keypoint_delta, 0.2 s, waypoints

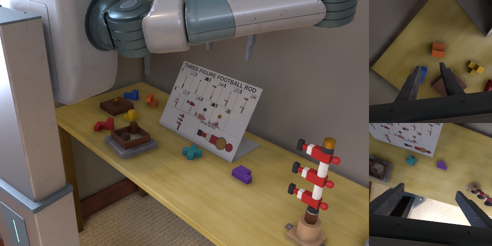R 146 346 1109, 0 100 0, 80 0 -60, 128. L -162 642 1705, 0 100 0, 12 0 -99, 46. Base. Camera 813, 1 48 88, 100 -3 0

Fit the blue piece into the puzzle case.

R500500499501500501501500501 L443579526470500504532500497 B500501500
